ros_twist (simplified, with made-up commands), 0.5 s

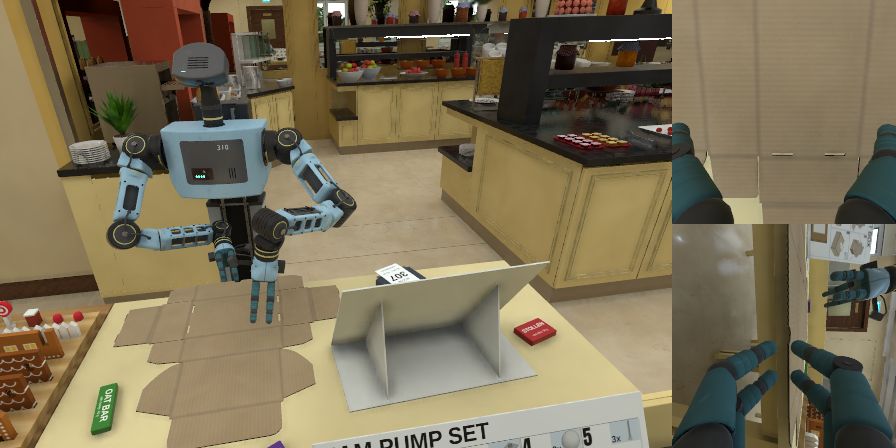R 295 39 803, 93 29 -24, 24 3 97, 14, tips 19 -15 131, 19 15 131, -19 15 131, -19 -15 131. L 506 170 859, 3 -21 -98, -99 -13 0, 112, tips 19 93 114, 19 -94 113, -19 -94 113, -19 94 113. Base. Camera 1369 351 1491, -90 2 -44, 4 100 -3

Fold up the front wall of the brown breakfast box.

right_twist: {linear: {x: -0.004, y: 0.010, z: -0.003}, angular: {x: 0.00, y: 0.00, z: 0.00}}
right_gripper: {position: 0.014}
right_thumb: {thumb_x: 0.000, thumb_y: 0.000, thumb_z: 0.000}
right_index: {index_x: 0.000, index_y: 0.000, index_z: 0.000}
right_middle: {middle_x: 0.000, middle_y: 0.000, middle_z: 0.000}
right_ring: {ring_x: 0.000, ring_y: 0.000, ring_z: 0.000}
left_twist: {linear: {x: -0.002, y: 0.000, z: -0.104}, angular: {x: 0.00, y: 0.00, z: 0.00}}
left_gripper: {position: 0.112}
left_thumb: {thumb_x: 0.000, thumb_y: 0.000, thumb_z: 0.000}
left_index: {index_x: 0.000, index_y: 0.000, index_z: 0.000}
left_middle: {middle_x: 0.000, middle_y: 0.000, middle_z: 0.000}
left_ring: {ring_x: 0.000, ring_y: 0.000, ring_z: 0.000}
cmd_vel: {linear: {x: 0.000, y: 0.000}, angular: {z: 0.000}}
